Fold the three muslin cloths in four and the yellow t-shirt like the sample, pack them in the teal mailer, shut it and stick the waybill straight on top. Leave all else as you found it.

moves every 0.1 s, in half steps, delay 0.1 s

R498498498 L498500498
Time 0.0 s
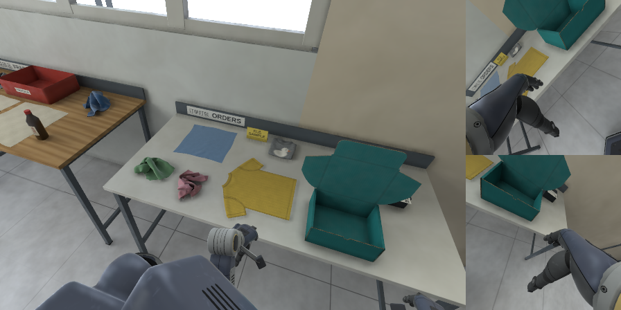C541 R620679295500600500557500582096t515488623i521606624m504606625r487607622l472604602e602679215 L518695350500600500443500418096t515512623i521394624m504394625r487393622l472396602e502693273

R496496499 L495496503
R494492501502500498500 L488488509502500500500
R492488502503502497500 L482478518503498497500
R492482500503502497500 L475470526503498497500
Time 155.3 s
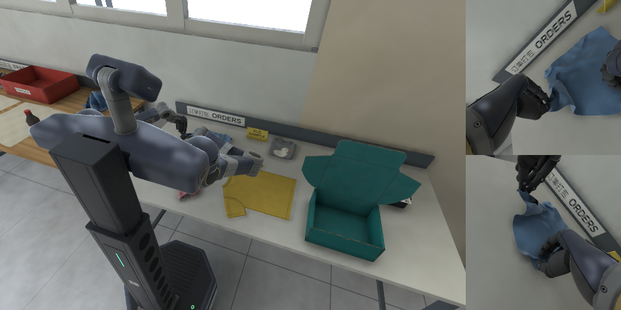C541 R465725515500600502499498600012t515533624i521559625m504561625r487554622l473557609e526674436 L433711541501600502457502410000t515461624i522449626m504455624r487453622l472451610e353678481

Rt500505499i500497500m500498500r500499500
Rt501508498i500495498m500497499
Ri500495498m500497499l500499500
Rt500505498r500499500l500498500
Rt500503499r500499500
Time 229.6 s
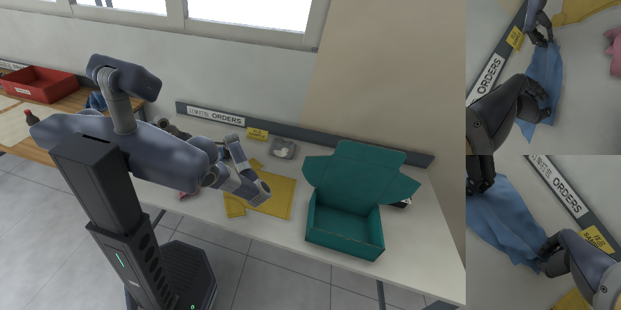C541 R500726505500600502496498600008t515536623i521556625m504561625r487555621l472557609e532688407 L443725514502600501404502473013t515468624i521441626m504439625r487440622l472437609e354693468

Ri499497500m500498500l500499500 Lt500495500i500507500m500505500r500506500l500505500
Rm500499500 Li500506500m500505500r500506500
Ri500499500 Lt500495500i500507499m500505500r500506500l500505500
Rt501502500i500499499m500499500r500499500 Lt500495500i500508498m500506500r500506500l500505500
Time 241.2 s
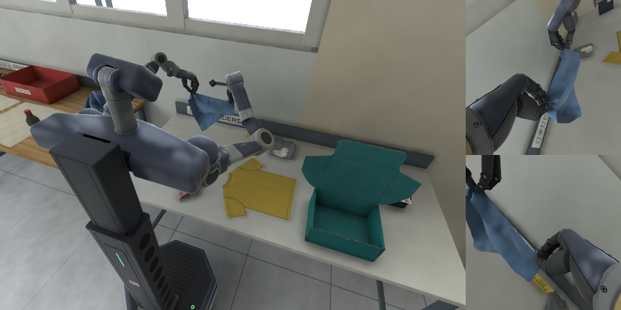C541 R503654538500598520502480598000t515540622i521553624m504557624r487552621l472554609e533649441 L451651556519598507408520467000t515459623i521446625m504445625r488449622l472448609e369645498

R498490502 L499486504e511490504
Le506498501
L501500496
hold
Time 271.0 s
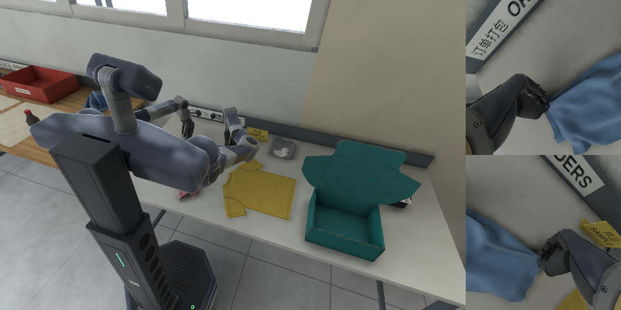C541 R500722524486590459530543585000t516539623i521555624m504554625r488551621l472553610e521662446 L439722545486590459470456415000t515459623i521446626m504447625r487452621l473449609e377664494

Ri500498500m500499500l500501500 L500498500
R500496498t499496501i500505501m500506501r499507501l499508501 Lt500501500i500499500m500495501r499493501l498493501
R500494500t499483502i500517502m500516501r499518502l499520501 L500494500t500515501i500486500m500489500r499483502l498481502
R500492500t499474502i500523501m500521501r500529501l499525501 L500492500t500524501i500479500m500477501r499472501l500474500
R500494500t500476501i500518500m500522500r501521499l501520500 L500492500t500523501i499482500m500481500r500481500
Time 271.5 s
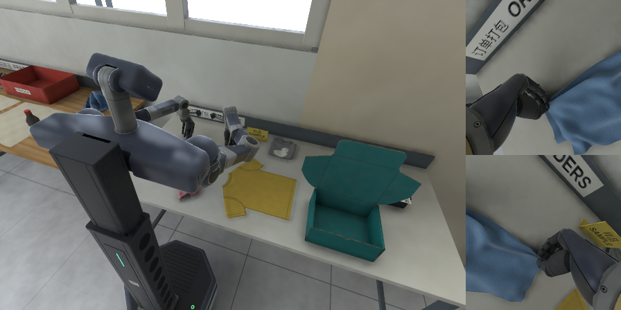C541 R500722525486590459530543585018t515531624i521564626m504564626r487562623l471565611e521662447 L439722546486590459470456415010t515465624i521439626m504440625r486441623l470438611e377664494

R500494500t500486500i500513500l501511499 L500492502i500488500m500487500r502490498
R500492502i500507500r500506499l502507498 L502492502m500495500r501495499l501494499
R500492502i500504500 L502492500m500498500
R500494500 L500494500
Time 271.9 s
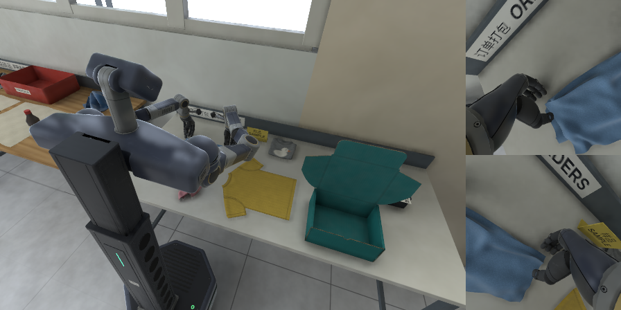C541 R500720525486590459530543585054t515512624i521581626m504582625r488580622l472582610e520661447 L440720546486590459470456415045t515484625i521423626m504423626r488425622l472421609e378663495

hold
R500496498l500501500 Lr500499500
hold
L500498498
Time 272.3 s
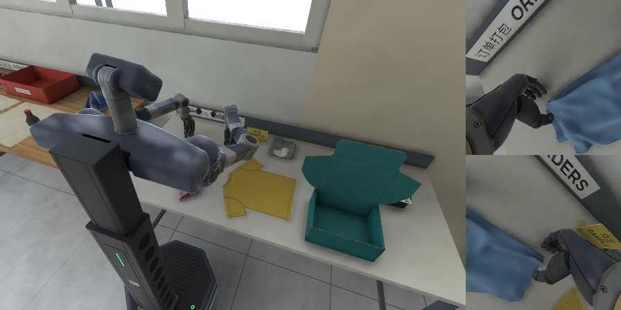C541 R500720526486590459530543585055t515512624i521582626m504582625r487582622l473584609e520661448 L440720547486590459470456415046t515484625i521423626m504423626r487423622l473420609e378663495

hold
L500496498
R502494502502500500500 L500492500502500500500
R505486505506498499500 L501486504506502499500
R506478509512496497500 L502478510511502495500
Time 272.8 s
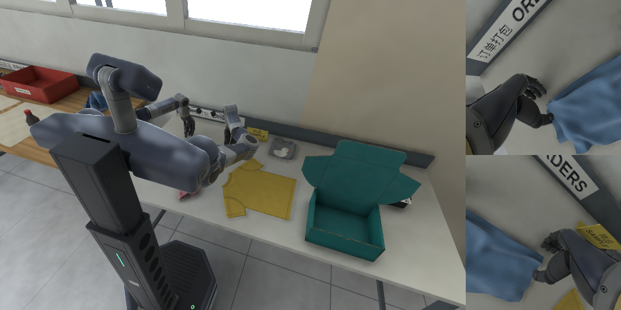C541 R501719527486591461529542586055t515512624i521582626m504582625r487582622l473585609e521660447 L440719547486591460469458415046t515484625i521423626m504423626r487422622l473420609e378662495

R506472511515496495500 L503474514515504495500
R506468509519496494500 L501468512519506494500
R505466505519494494500e525492484 L500466508519506492500e471494500
R504468499518488496500e525492482 L498468502515510493500e471494500
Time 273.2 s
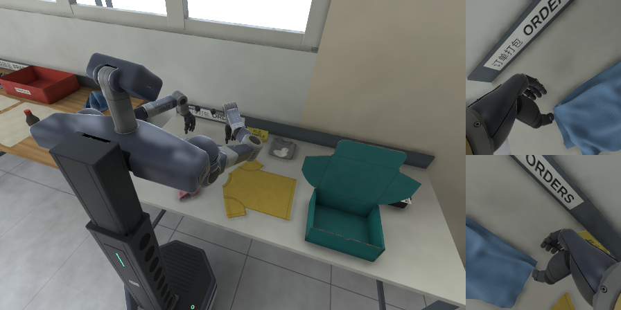C541 R502713529491595471528530591055t515512624i521582626m504582625r487582622l473585609e524660445 L441713551489595472465469411046t515484625i521423626m504423626r487422622l473420609e374662495

R503470493514484499500 L497470497513516493500e473496498
R500470490510480500500 L495470495511520494500e477498497
R499472484510480500500 L495472495507522494500
R498472480510480500500 L494472493507520492500
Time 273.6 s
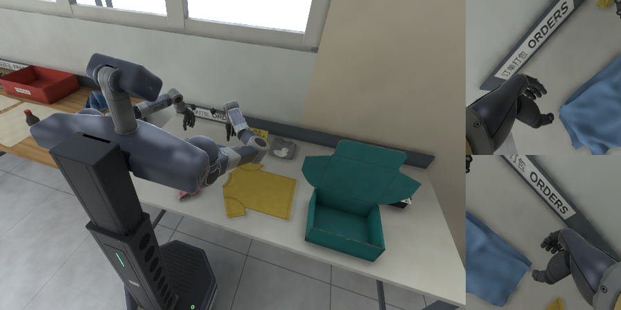C541 R503707528496598480516521596055t515512624i521582626m504582625r487582622l473585609e530659441 L440707551491598482453479414046t515484625i521423626m504423626r487422622l473420609e367661494

R497474476510480500500 L494472489507520492500
R494472471510478500500 L493474485507522494500
R493474467508478500500 L492474483509522494500
R489476461509480502500 L492476481508520492500
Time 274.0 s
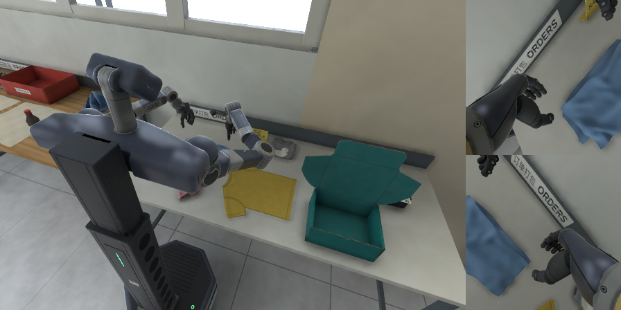C541 R502700523499599488499512599055t515512624i521582626m504582625r487582622l473585609e536660432 L439701549493599490437488423046t515484625i521423626m504423626r487422622l473420609e360662492

R488478455509480502500 L489478478507520492500
R487480450510480500500 L488478472507520494500
R486480446510480500500e523508456 L487478470507520494500
R485482448508480500500 L487482470507518494500
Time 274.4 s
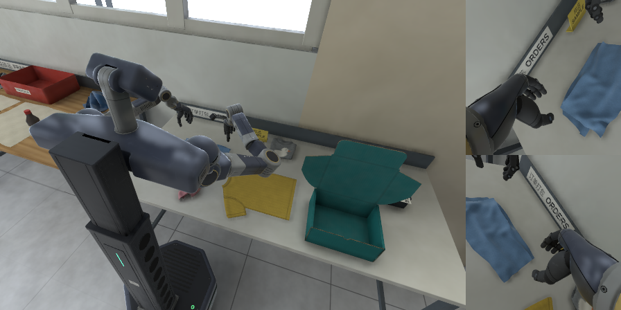C541 R499696513500600496483504599055t515512624i521582626m504582625r487582622l473585609e541663423 L436696544497600496425495434046t515484625i521423626m504423626r487422622l473420609e354664489

R485486452506484501500 L488486472505516495500e475506487
R487490460504488501500 L491490477503512497500e479502490
R492494471502492500500 L494492483503508497500
R495498485502496500500 L495496489502504498500
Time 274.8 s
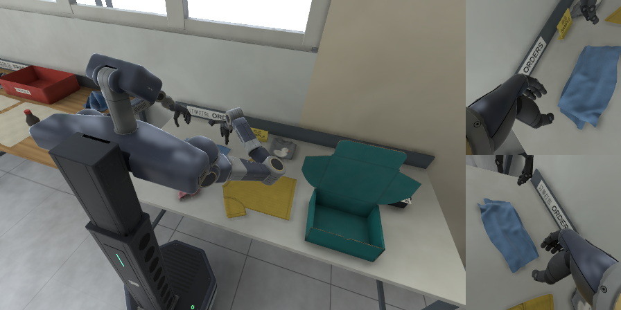C541 R496694505500600500474500597055t515512624i521582626m504582625r487582622l473585609e543665417 L435694539499600500420499440046t515484625i521423626m504423626r487422622l473420609e349665487

R499500494 L497498497500502500500
R500498498 L500500498
hold
hold
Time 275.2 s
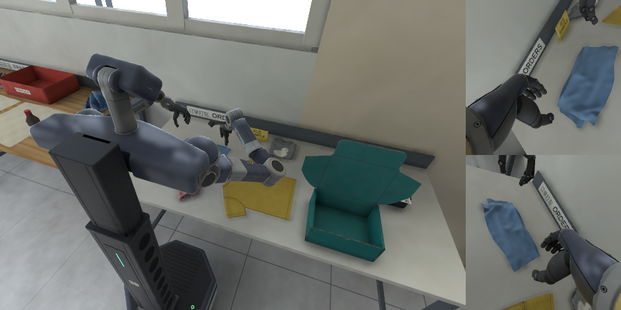C541 R496694504500600501473499596055t515512624i521582626m504582625r487582622l473585609e544665415 L434694539500600500419500442046t515484625i521423626m504423626r487422622l473420609e348666486

hold
R492500502500496500500t500505500i500495500m500495500r500495500l500495500 L491496498500502500500
R485502505500492500500 L479494496500504500500
R475502509500488500500t500505500i500495500m500495500r500495500l500495500 L466490495500508500500
R468504511500484500500t500502500i500499500m500499500r500497500l500497500 L456488493500510500500
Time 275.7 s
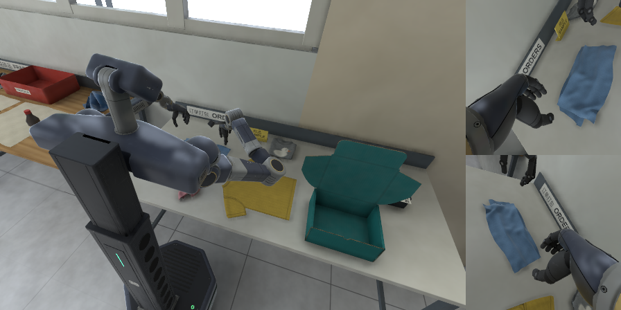C541 R494694505500600500469500595047t515516625i521578626m504578625r487578622l473580609e543665418 L431693538500600500418500443046t515484625i521423626m504423626r487422622l473420609e346666485

R460504515500480500500t500506499i500497499m500498499 L449486493500512498500
R457506518500478500500t500501500i500498500m500499500 L443484492500514498500
R455508518500478500500t500505500i500496500m500498500e483494534 L439484493500516500500e467494481
R455508518500478500500t500499500i500500501m500499500e483492534 L439486493500516500500
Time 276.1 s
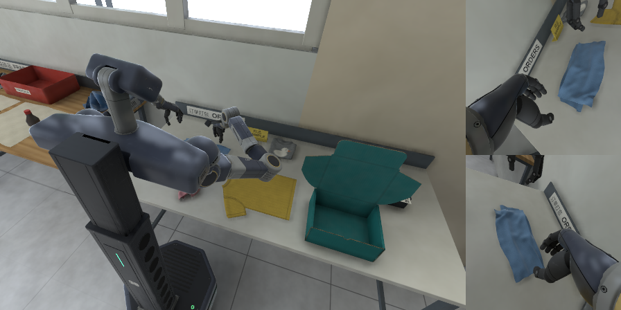C541 R487695508500600500457500590041t515520624i521575625m504576625r487576622l473578609e540665423 L421690538500600500413500450046t515484625i521423626m504423626r487422622l473420609e341667481

R456510516500478500500t500499500i500501500 L439484491500514500500
R456510516502478500500 L441484490500514500500
R457510518502478500500m500501500 L441484490498514500500
R457512518500478502500 L441484492498514500500
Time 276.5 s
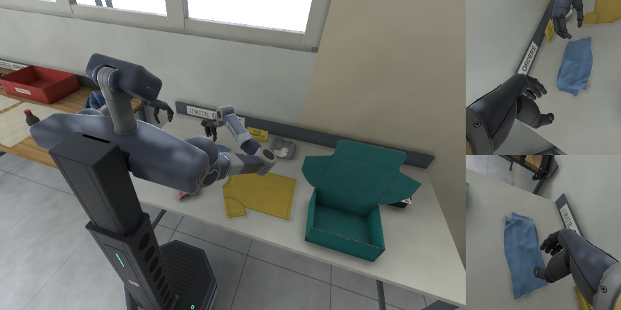C541 R475698513501600500441500580041t515519624i521575625m504575625r487576622l473578609e535665432 L406687536500600500407500462046t515484625i521423626m504423626r487422622l473420609e333666475

R457512518500478502500 L447486493500514502500
R456512516500478500500 L456488493500512502500
R458512515500478500500 L466490493500508500500
R459512517502478500500e468494534 L476492495500506500500e491490496
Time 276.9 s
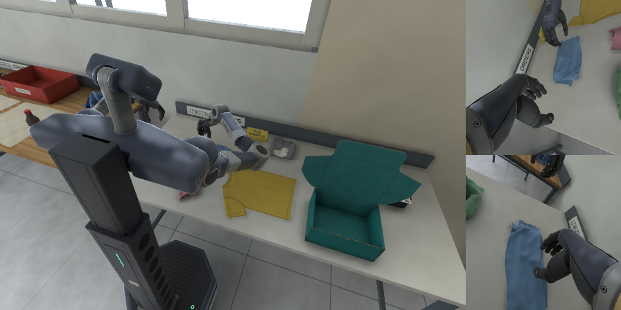C541 R467701517500600500429500571042t515519624i521575625m504576625r487576622l473578609e530665437 L396685535500600500404500470046t515484625i521423626m504423626r487422622l473420609e330666473

R459512517502478500500e466494534 L489494496
R459512517500478500500e462496533
R455514518500480500500e458496534
R453514519500484500500
